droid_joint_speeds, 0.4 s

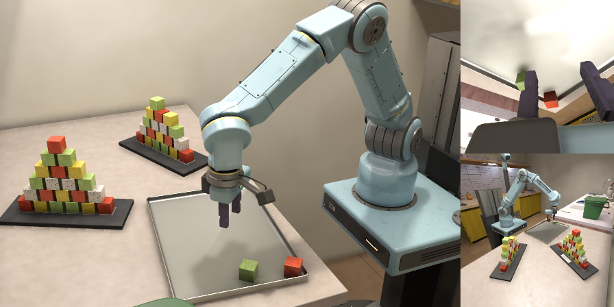R joints -30 33 -17 94 -6 64 36, 568 163 972, 0 0 -100, -71 -70 0, 47. Torso joints 490. Base. Camera 865 959 1543, -32 -83 -45, -93 36 0

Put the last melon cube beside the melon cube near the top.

[-0.25, 0.19, 0.08, -0.18, 0.00, -0.01, 0.20, 0.35, 0.000, 0.000, 0.000, 0.000]
